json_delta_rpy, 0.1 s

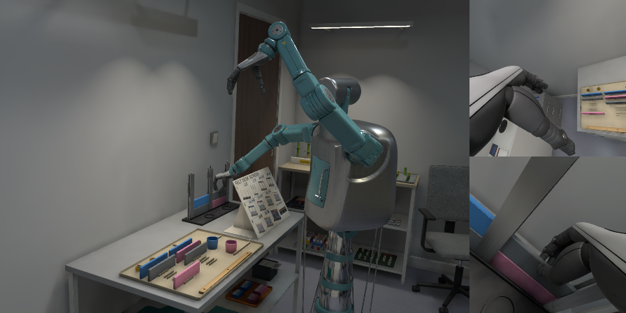R 458 -671 106, 16 -11 -98, 78 -59 20, 4, tips 17 39 122, 23 58 124, 5 58 123. L 478 184 705, 0 0 -100, -100 0 0, 96, tips 15 12 123, 21 -106 124, 4 -106 125. Base. Camera 752 1642 750, -16 -97 -18, -99 16 4

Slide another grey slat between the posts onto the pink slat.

{"right": {"grip": 0.00, "thumb": {"thumb_x": 1.0, "thumb_y": -8.0, "thumb_z": 3.0}, "index": {"index_x": 0.0, "index_y": 3.0, "index_z": 1.0}, "middle": {"middle_x": 0.0, "middle_y": 3.0, "middle_z": 1.0}}}
